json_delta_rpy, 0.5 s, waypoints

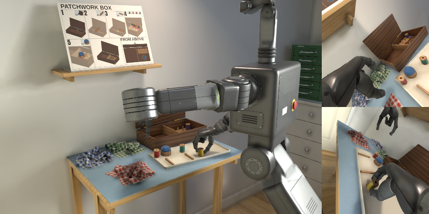R 298 -37 35, 21 15 -97, 79 56 26, 22, tips 15 26 125, 24 65 125, 7 63 126, -10 40 66, -21 39 59. L 461 177 172, 26 -22 -94, -73 60 -34, 73, tips 15 -2 125, 24 -90 126, 6 -91 125, -10 -40 66, -21 -39 60. Base. Camera -393 1082 604, 62 -74 -26, -77 -64 -2

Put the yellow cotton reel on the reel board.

{"right": {"position": {"x": -0.1, "y": 0.0, "z": -0.3}, "grip": 0.06, "thumb": {"thumb_x": 1.1, "thumb_y": 10.4, "thumb_z": -2.4}, "index": {"index_x": -1.1, "index_y": -3.2, "index_z": -1.1}, "middle": {"middle_x": -1.0, "middle_y": -4.0, "middle_z": -2.0}, "ring": {"ring_x": 0.0, "ring_y": 0.0, "ring_z": -5.1}, "little": {"little_x": 1.0, "little_y": 0.0, "little_z": -3.4}}, "left": {"thumb": {"thumb_x": 0.1, "thumb_y": -0.1, "thumb_z": -0.1}, "index": {"index_x": 0.0, "index_y": -0.2, "index_z": 0.0}, "middle": {"middle_x": -0.1, "middle_y": -0.4, "middle_z": -0.1}, "ring": {"ring_x": 0.0, "ring_y": 0.1, "ring_z": -0.1}, "little": {"little_x": 0.2, "little_y": 0.0, "little_z": 0.0}}}
